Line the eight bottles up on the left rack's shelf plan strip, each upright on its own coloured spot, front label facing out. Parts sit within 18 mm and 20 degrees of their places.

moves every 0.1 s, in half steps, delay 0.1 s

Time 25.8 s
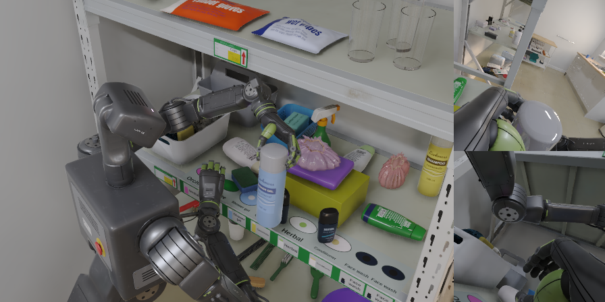C535 R483745560503540592505408540029t515525624i521569625m504569625r488570622l472572609e514769440 L528697517467550420408499538061t515490625i520415625m504413625r487418622l472419609e458708587

L465504601501514503500
L477508604501504503500
L486516604499498502500e474496517
L492528591499496502500
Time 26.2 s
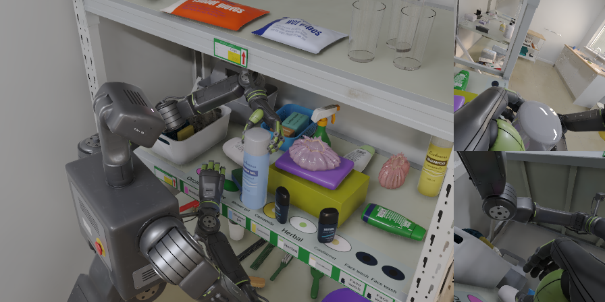C535 R483745560503540592505408540029t515525624i521569625m504569625r488570622l472572609e514769440 L520699538459550424412498547061t514491625i521415625m504413625r487417622l472419609e452710591

L494538573500494500500
L496542540500496500500
L497542512
L499524497
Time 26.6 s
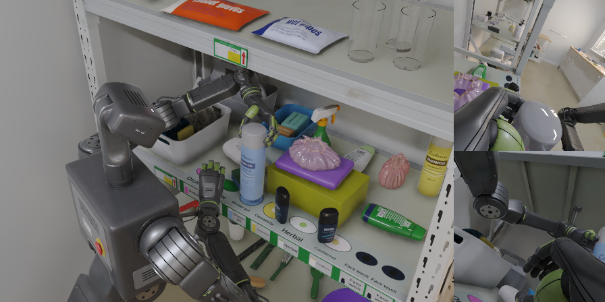C535 R483745560503540592505408540029t515525624i521569625m504569625r488570622l472572609e515769441 L519709555462550422410498544061t514491625i521415625m504413625r487417622l472419609e447713594

hold
hold
hold
hold
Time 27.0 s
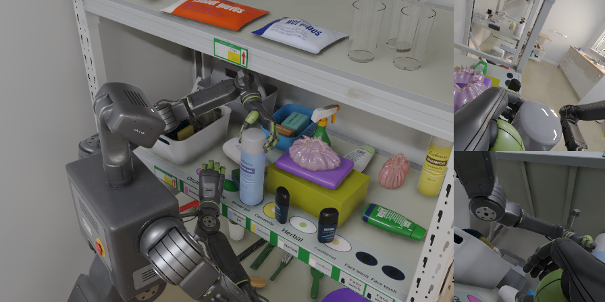C535 R483745560503540592505408540029t515525624i521569625m504569625r488570622l472572609e515769440 L519711555461550422410498544061t514491625i521415625m504413625r487417622l472419609e446714594

hold
L500494496
L501494494
hold
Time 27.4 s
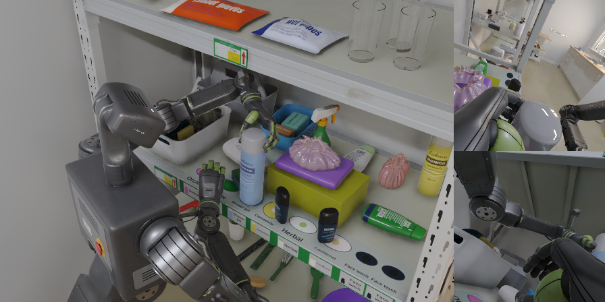C535 R483745560503540592505408540029t515525624i521569625m504569625r488570622l472572609e515769441 L520711554461550422410498544061t514491625i521415625m504413625r487417622l472419609e447714594

hold
hold
L498494499
L500494504t506456488m500514498
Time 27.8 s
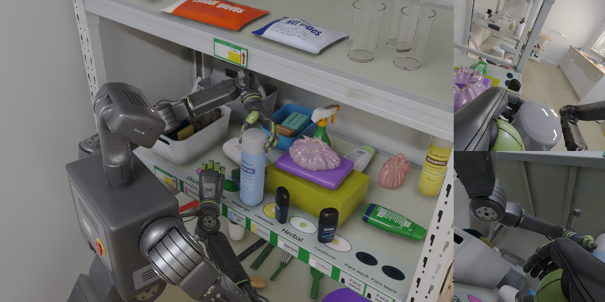C535 R483745560503540592505408540029t515525624i521569625m504569625r488570622l472572609e515769441 L520711554461550422410498544061t514491625i521415625m504413625r487417622l472419609e447714594

L501492507501498498500
L501492507499500497500
L501492507499500497500
L500496504
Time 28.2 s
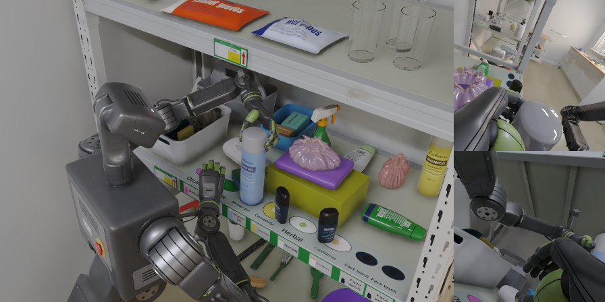C535 R483745560503540592505408540029t515525624i521569625m504569625r488570622l472572609e515769441 L520711556462550422410500544061t515491625i521415625m503413625r487417622l472419609e447714594

L500502500
L499506497
L499506497
L499506497
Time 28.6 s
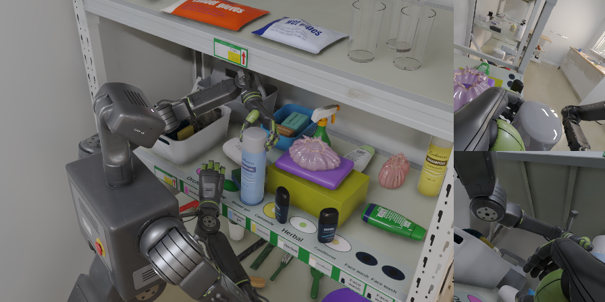C535 R483745560503540592505408540029t515525624i521569625m504569625r488570622l472572609e515769441 L520713557462550422410500543061t515491625i520415625m503413625r487417622l472419609e447715594

L499508497
L499506497
L499494497
hold
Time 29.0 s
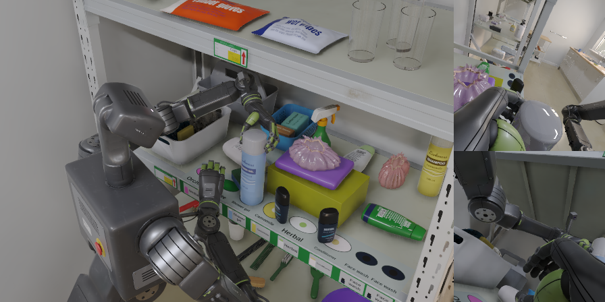C535 R483745560503540592505408540029t515525624i521569625m504569625r488570622l472572609e515769441 L520714557463550422410500543061t517491625i521415625m503414625r487418622l472419609e447715593

Lt502456488m501513498
hold
hold
hold
